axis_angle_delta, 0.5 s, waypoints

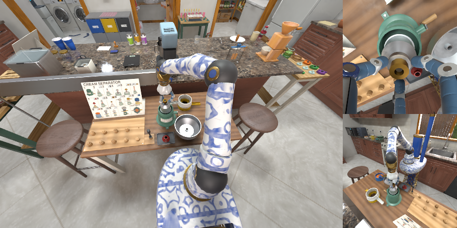R 553 125 214, -1 0 -100, -89 -46 1, 43, tips 0 -30 146, 25 15 147, -25 15 147. Base. Head -6 54. Camera 13 143 800, 58 -7 -81, -11 -99 0

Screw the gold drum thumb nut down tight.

position: 0.0 0.0 0.0; rotation: 0.19 0.10 -0.98 0.3; gripper: 1.9; thumb: 0.0 0.9 0.0; index: -0.9 -0.5 0.0; middle: 0.9 -0.5 0.0
base: 0.0 0.0 0.0
